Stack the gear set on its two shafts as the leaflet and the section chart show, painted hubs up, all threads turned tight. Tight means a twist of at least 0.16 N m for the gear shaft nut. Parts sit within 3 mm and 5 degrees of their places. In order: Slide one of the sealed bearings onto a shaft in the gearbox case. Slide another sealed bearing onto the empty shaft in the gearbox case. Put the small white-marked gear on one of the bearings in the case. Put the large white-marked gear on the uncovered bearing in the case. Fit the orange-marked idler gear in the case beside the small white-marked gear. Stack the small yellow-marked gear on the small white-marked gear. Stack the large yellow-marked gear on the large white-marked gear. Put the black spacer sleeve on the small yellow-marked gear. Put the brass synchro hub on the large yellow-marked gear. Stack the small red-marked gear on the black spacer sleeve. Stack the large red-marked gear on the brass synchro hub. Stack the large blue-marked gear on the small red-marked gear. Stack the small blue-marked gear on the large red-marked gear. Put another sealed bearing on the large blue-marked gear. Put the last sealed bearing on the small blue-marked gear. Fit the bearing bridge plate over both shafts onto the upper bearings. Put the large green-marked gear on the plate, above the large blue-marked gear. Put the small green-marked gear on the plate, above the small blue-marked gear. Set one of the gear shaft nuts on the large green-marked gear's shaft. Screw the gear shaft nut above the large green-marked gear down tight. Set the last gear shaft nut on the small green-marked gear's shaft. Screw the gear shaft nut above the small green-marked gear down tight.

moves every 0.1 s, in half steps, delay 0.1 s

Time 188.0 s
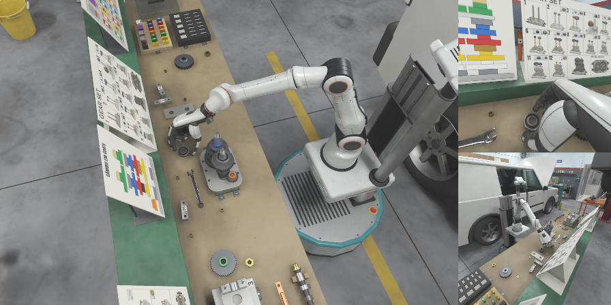C559 R453808440487588454404500527035t522528676i521605678m509562605r486557594l469556584e592719457

hold
Rt499503500i500498500
Rt499508500i500492500
Rt499512500i500488500
Rt499512500i500488500
Rt499501499i500498499
Rt499507498i501493498m500500497r500500497l501500498
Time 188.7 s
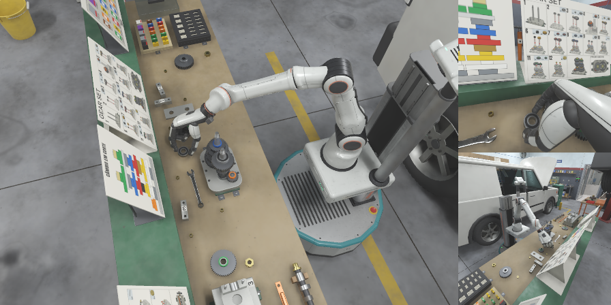C559 R453808440487588454404500527024t523534677i521598679m509562605r486557594l469556584e592719457

Rt500513496i502487496m500499495r500500496l501501496
Rt500515497i502485497m500500495r500500496
Rt500516497i502484497m500500495r500500496l501501496
Rm500500496r500500496l501501497
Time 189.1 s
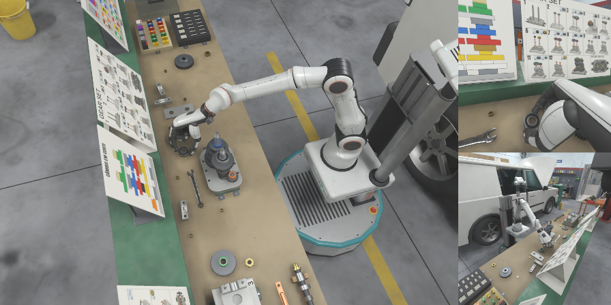C559 R453808440487588454404500527023t523535676i522597678m509561600r486557590l470556581e592719457

R502498499i502485496m500500496r500501496l501501497
R503484500m500500496r500501496l500501497
R503466500t500516496m500500496r500501496l500501497
R503440500m500500496r499501496l500501497
